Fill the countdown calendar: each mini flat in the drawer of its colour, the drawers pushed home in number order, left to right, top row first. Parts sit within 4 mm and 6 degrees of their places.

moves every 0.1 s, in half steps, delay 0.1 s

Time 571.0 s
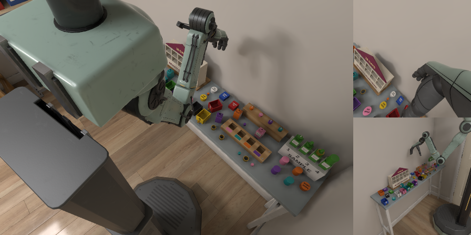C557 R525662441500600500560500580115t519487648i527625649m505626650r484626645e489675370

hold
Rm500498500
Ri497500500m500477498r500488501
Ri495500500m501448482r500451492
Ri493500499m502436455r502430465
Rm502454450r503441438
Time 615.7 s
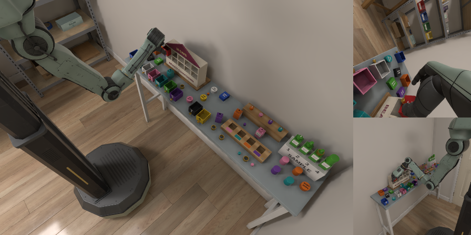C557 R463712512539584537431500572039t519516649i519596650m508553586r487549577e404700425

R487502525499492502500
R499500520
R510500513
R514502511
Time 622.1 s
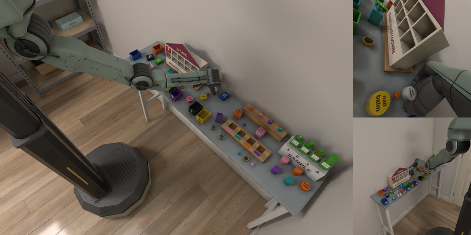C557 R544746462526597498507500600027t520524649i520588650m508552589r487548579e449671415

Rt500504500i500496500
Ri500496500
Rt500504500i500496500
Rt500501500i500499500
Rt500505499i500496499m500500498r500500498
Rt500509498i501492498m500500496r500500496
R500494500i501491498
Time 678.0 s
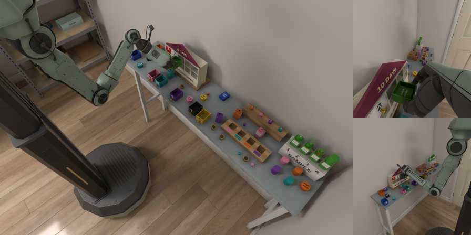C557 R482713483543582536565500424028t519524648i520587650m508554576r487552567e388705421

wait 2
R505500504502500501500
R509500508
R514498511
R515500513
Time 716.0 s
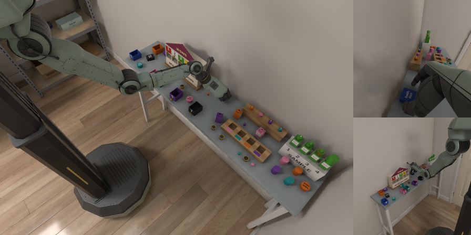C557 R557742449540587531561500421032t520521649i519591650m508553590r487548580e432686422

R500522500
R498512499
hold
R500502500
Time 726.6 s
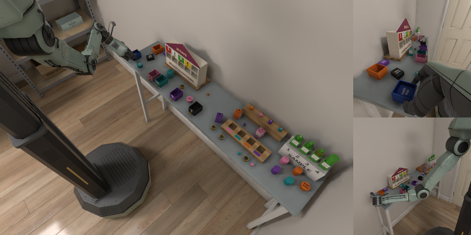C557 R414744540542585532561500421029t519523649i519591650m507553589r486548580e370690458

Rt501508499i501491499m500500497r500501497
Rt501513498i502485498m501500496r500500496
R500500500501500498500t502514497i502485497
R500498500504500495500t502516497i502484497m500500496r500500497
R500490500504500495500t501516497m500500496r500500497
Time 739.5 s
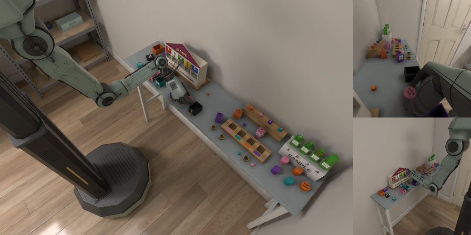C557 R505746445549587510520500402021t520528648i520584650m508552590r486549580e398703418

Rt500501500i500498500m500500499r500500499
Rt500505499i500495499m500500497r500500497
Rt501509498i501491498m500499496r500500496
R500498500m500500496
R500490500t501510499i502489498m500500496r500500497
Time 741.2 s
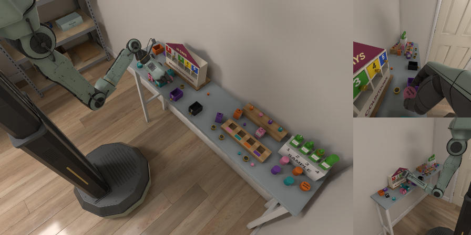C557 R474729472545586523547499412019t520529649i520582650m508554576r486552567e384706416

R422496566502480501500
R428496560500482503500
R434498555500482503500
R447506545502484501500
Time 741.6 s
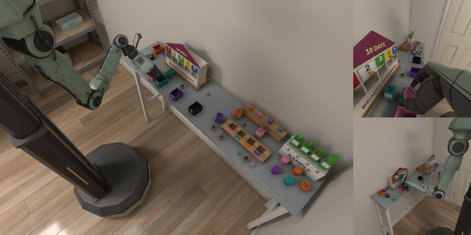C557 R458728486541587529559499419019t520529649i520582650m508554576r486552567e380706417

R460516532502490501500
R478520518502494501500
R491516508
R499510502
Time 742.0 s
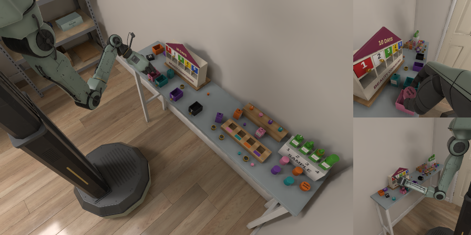C557 R450732492539587532564500423019t520529649i520582650m508554576r486552567e378707416

hold
hold
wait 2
R503504503
R506506502
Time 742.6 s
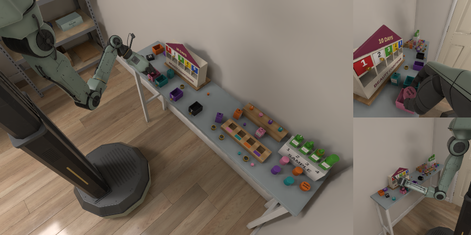C557 R450732492538587532564500423019t520529649i520582650m508554576r486552567e378707416

R509508502
R509508502
R506508502
R502508501
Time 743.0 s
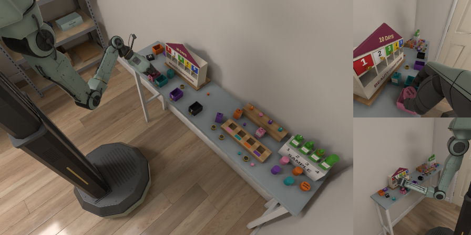C557 R452734492538587532564500423019t520529649i520582650m508554576r486552567e378707417

R500512500
R498516499
R498514499
R500510500
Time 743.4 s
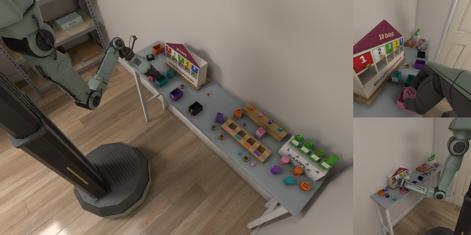C557 R452737492538587532564500423019t520529649i520582650m508554576r486552567e378707416

hold
R500502500
hold
hold
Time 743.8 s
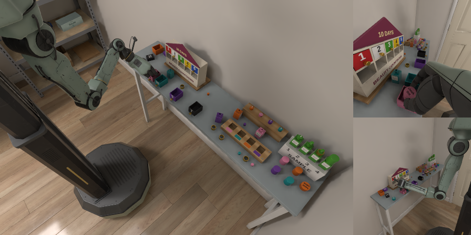C557 R452738492538587532564500423019t520529649i520582650m508554576r486552567e378707416

Rt501507498i501493498
R500502500t500503500i500498500
Rt500499500i500501500
hold
Rt500499500
R500498500t500499500i500501500
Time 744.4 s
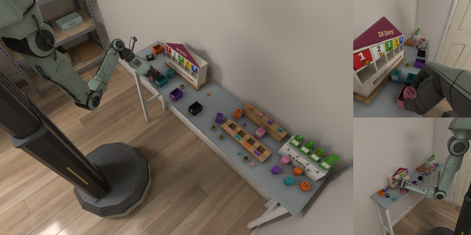C557 R452738492538586532564500423021t520528649i520583650m508554576r486552567e378707416

R500490500t500497500i500503500
R500482500498500499500t500493500i500507500m500499504r500499503
R501482493494500492500t500491500i500509500m500500507r500499506
R501488483486500486500t500491500i500509500m500500507r500499506
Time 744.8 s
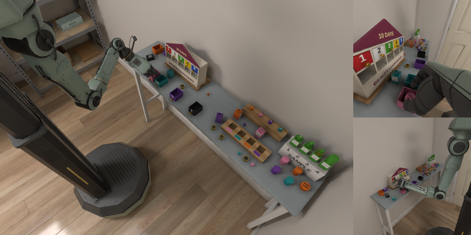C557 R452736492539587532564500423026t520525649i520587650m508554577r486551568e378707416

R501494480481500482500t500495500m500500507r500499507
R501496480482500480500m500499506r500499506
R501494483486500483500m500499505r500498505
R500496484487500487500
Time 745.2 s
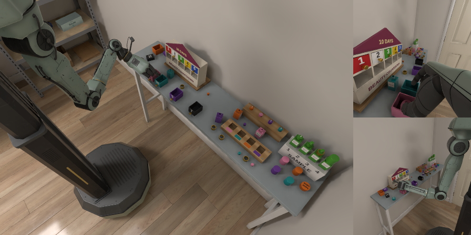C557 R453734487551584521563481425038t520517649i520595650m508553587r486549578e376707415

R500498490492500491500
R501502496495500493500
hold
hold
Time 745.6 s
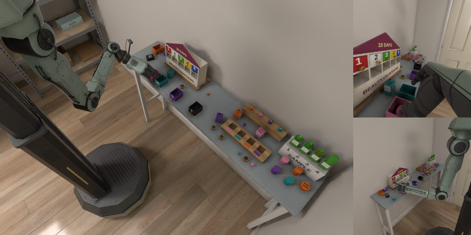C557 R453734485556582516562473426038t520517649i520596650m508552589r486548579e376707414

hold
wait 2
R498508499
R498516499
R500520500
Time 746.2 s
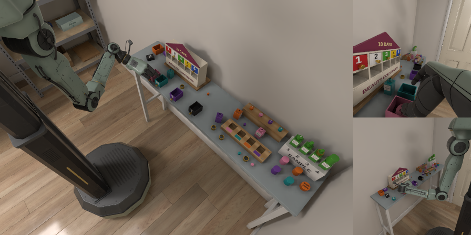C557 R453735485556581516562472426038t520517649i520596650m508552589r486548579e376707414

R500520500
R493514499
R487506500
R484502500
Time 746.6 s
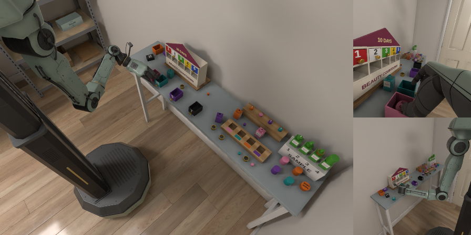C557 R452738485556581516562472426037t520517649i520596650m508552589r486548579e376707413

R484502500t498499500
R487502500
R490502500
R493500499
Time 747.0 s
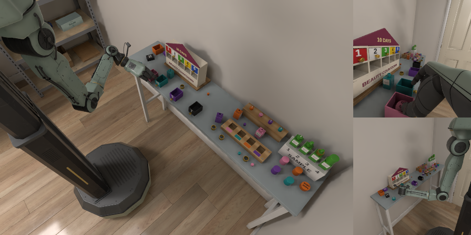C557 R449739485556581516561473426037t520518649i520596650m508552589r486548579e375707413

R494500501t498498500
R497502500
hold
Rt498497499
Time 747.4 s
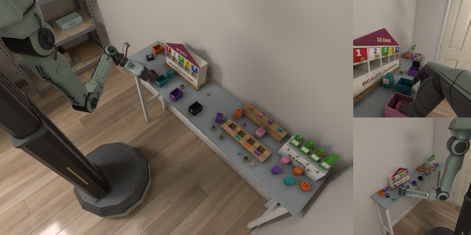C557 R448739485556581516562473426037t520518649i520596650m508552589r486548579e375707412

hold
R500500500
R500490500t497498500
R500480500t498498500
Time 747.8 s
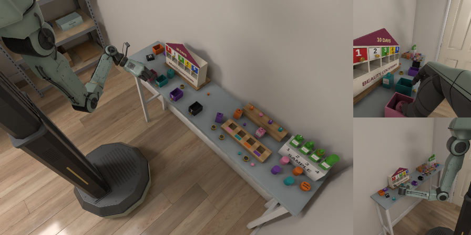C557 R448738485556582516562473426039t519516648i520596650m508552589r486548579e375707412

R496478502506500505500t500500501
R493482505514500511500t502501501
R491492508519500515500
R488502511520500517500t501502500
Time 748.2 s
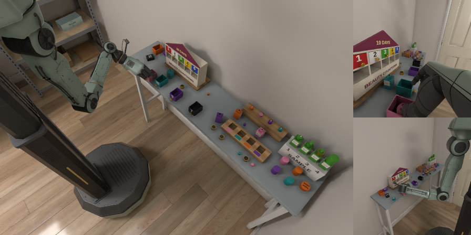C557 R447734486551583522563481425039t519515649i520596650m508552589r486548579e375707412

R490506510519500515500
R491506508515500513500
R493506505511500509500
R496506505506500505500
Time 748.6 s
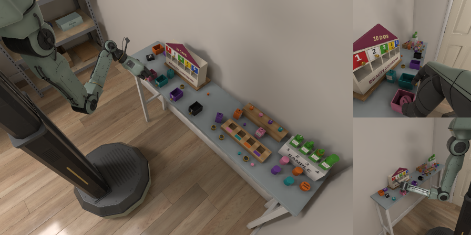C557 R444736489542585533564498423038t519517649i520596650m508552589r486548579e375708410

hold
hold
hold
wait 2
R494510501
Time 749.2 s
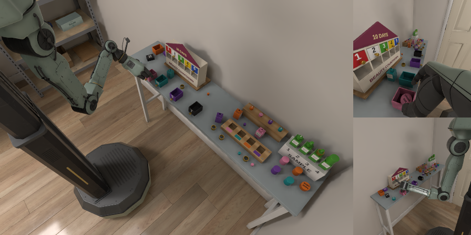C557 R444736489541585534564500423038t519517649i520596650m508552589r486548579e375708410

R489518501
R489528501
R492530501
R496526502
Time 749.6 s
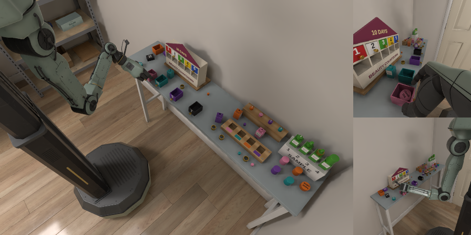C557 R442741490541585534564500423038t519517649i520596650m508552589r486548579e374708409

R500516500
R500506500
hold
R500500500
hold
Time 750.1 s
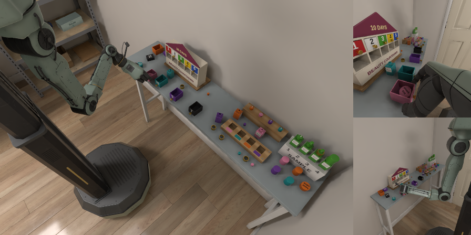C557 R442744490541585534564500423038t519517649i520596650m508552589r486548579e374708409

Rt500501500i499498500
Rt500505500i499495500
Ri500495500
Rt500504500i500494500
Rt500504500i500494500
Rt500504500i500494500
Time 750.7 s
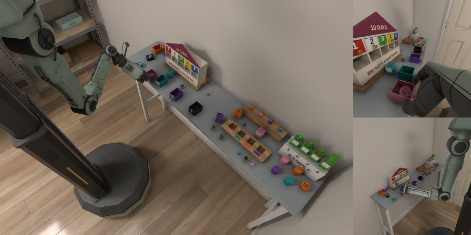C557 R442744490541585534564500423030t519522649i519589650m508552589r486548579e374708409

Rt500501500i500497500
Rt501506499i501492498m500500499r500500499
Rt501512498i502487497m500500496r500500497
Rt501516497i502484496r500500496
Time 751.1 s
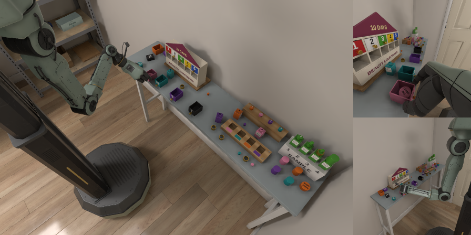C557 R442744490541585534564500423028t519522649i519587650m508552588r486548579e374708409

Rm500500496
R498498499503498497500t501517497i502485497m500500496r500500497
R498494499504498495500t501516497m500500496r500500497
R498488499503500497500m500500496r500501497
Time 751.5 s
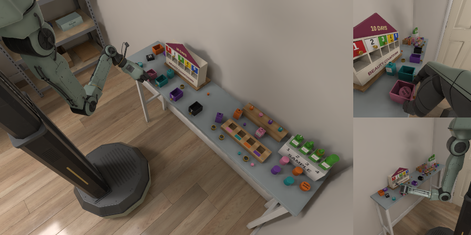C557 R441744490542584535565500424027t519523649i519586650m508553583r486548574e374708408

R502480501m500500496r500501497
R511466509m500500496r500501497
R523454516
R544454528499502502500m500501498r500501497
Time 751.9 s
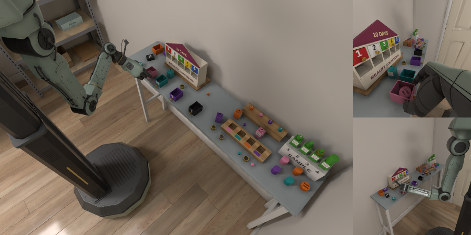C557 R443738491542583536565500424027t519523649i519586650m508553578r486549570e374708409

R561456540
R562458544499500502500
R555462540499500502500m500501499r500502499
R543468533499500502500
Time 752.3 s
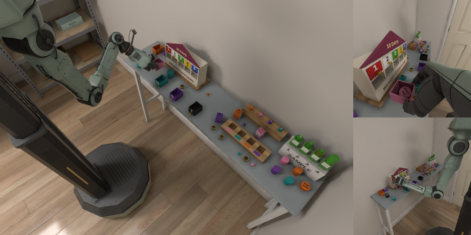C557 R455728499541584535564500423027t519523649i519586650m508554576r486550568e379706421

R532474524
R523486516
R515494510
R506498505
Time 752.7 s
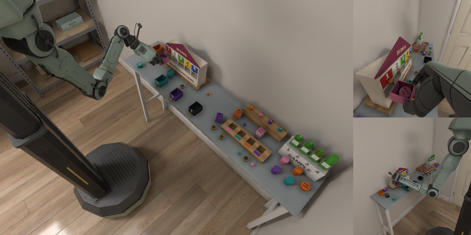C557 R462724504541585534564500423028t519523649i519586650m508554576r486552567e384703429

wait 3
R500500500
hold
hold
R502502501501498498500
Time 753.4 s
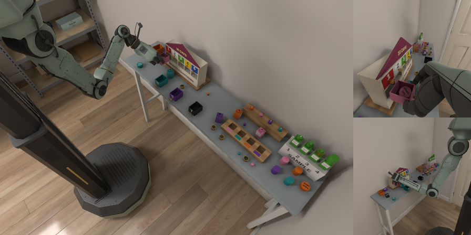C557 R462724505541584535564500423028t519523649i519586650m508554576r486552567e385703430

R507504504503498497500
R512504507504498498500
R515502510504498498500
R515502510
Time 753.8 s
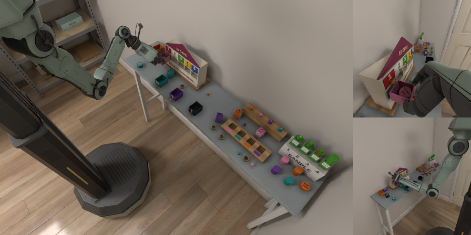C557 R464725506541583536565501424028t519523649i519586650m508554576r486552567e385703430

R512500507
hold
R502500501
hold
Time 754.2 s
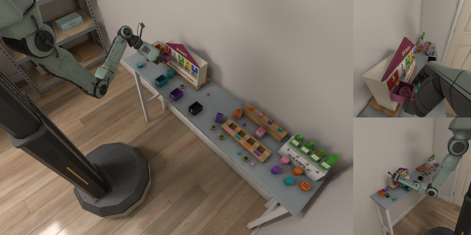C557 R466725507542583537565501424028t519523649i519586650m508554576r486552567e386702431

hold
hold
R494498495
R489498491
R486500489
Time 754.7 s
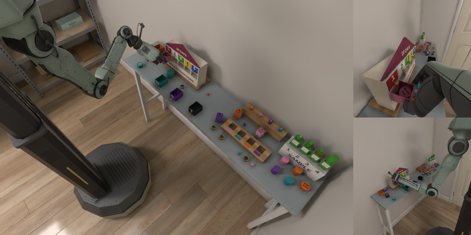C557 R466725507542583537566501424028t519523649i519586650m508554576r486552567e385702431

R485500487
R488500490
R492500494
R497500497
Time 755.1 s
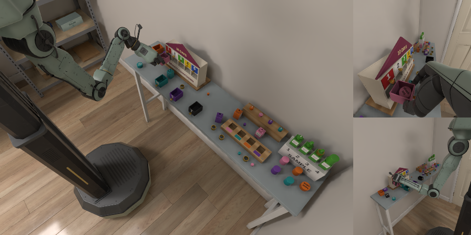C557 R463725504542583537565501424028t519523649i519586650m508554576r486552567e384704428

hold
hold
R492502494
R484508492
R474526494499500502500
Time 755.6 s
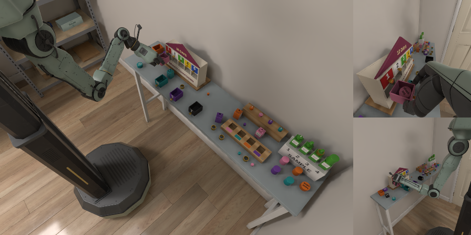C557 R461725503542583537565501424028t519523649i519586650m508554576r486552567e383704426

R467544499
R469546500
R475540502
R487530500
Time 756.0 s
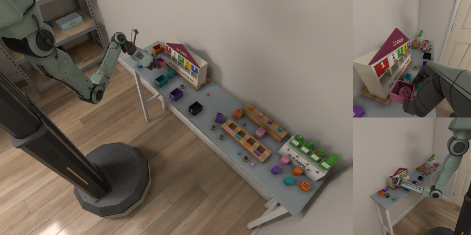C557 R456733503541583537565501424028t519523649i519586650m508554576r486552567e380705424

R496518499
R498508499
hold
hold
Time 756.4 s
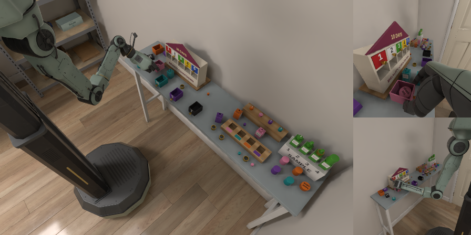C557 R454738503541583537565501424028t519523649i519586650m508554576r486552567e380705422

hold
hold
R502506501
R502516501
R500522500
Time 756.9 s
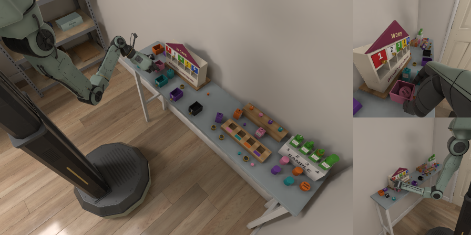C557 R454739503541583537566501424028t519523649i519586650m508554576r486552567e380705423

R500524500
R500518500
R500512500
hold
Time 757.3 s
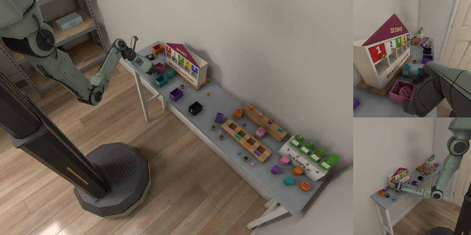C557 R454743503541583537565501424028t519523649i519586650m508554576r486552567e379705422

hold
hold
R500502500t500508499i501492499
Rt499500500i500499500
Rt500499500i500501500
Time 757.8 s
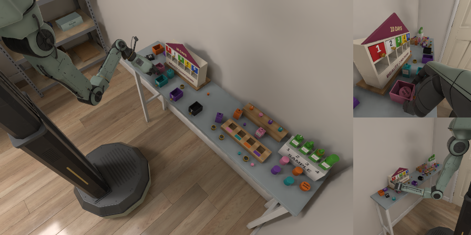C557 R454744503541583537565501424028t519523649i519587650m508554576r486552567e379705422

hold
Rt501500500i500501500
Rt500499500
R500490500t500495500i500505500m500500501r500500501
R500478500t500493500i500508500m500499506r500498505
R500468500499500502500t500496500i500506500m500499507r500499506
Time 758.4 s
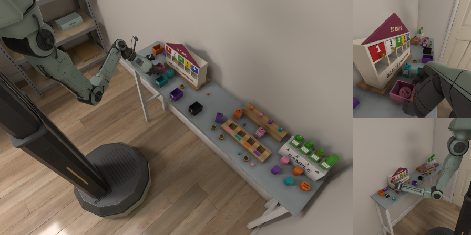C557 R454743503541583537565501424033t519520649i519590650m508554576r486552567e380705422

R498464499496502502500t500499500m500500507r500499506
R499474502m499500507r500499506
R497490503497500500500m499499506r500498505
Rm500499505r500498504
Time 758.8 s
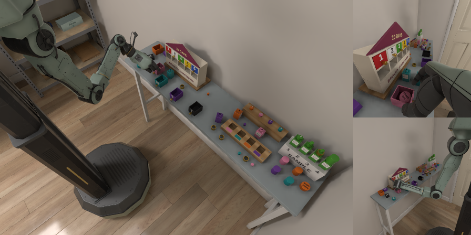C557 R454736503541584535565500424039t519516649i519596650m508553586r486550576e380705424

hold
Rm500500501r500500502
hold
hold
R500488500
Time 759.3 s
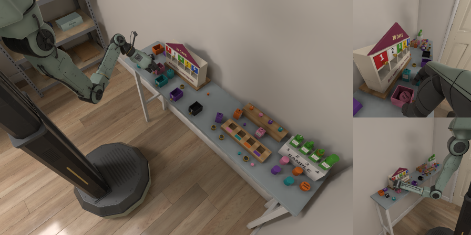C557 R453736503541585535565500424039t519516649i519596650m508552589r486549580e380705424

R500478500
R500476500
R500480500
hold
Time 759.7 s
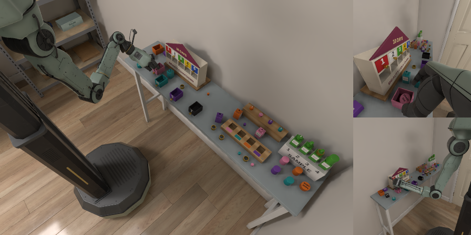C557 R453732503541585535565500424039t519516649i519596650m508552589r486549580e380705425

hold
R500500500
hold
Rt501501500i500501500
Rt518510501i501512499m500500507r500499501
Rt551534492i504536494m498513538r500501521
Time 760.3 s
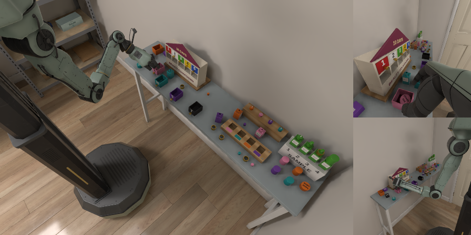C557 R453731504541585535565500424039t520516649i519596650m508552590r486549580e380705425

Rt563560473i509559479m497564560r497528554
Rt544578453i513559469m498616533r493588556
Rt497579447i510535477m500615491r492619515
Rt482552462i506515487r495594482
